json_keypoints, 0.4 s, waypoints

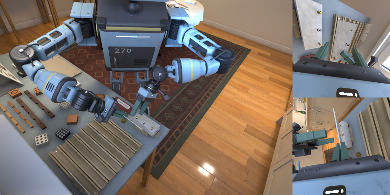R 485 -55 118, -1 83 -56, 47 -49 -73, 2. L 485 3 137, 45 -47 -76, 53 -55 65, 73. Base. Camera 993 -70 767, -69 14 -71, 12 99 8
{"right": {"points": [486.6, -154.8, 184.8, 479.8, -50.0, 125.8, 490.5, -61.0, 109.3]}, "left": {"points": [431.5, 59.4, 227.8, 509.8, -22.4, 166.7, 460.5, 28.3, 106.3]}, "base": [0.0, 0.0, 0.000]}

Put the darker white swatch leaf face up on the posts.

{"right": {"points": [486.7, -157.2, 181.3, 478.6, -50.8, 125.6, 487.7, -60.1, 110.1]}, "left": {"points": [445.7, 42.6, 206.7, 524.8, -37.6, 144.6, 475.2, 13.5, 84.9]}, "base": [-0.1, -0.1, 0.000]}
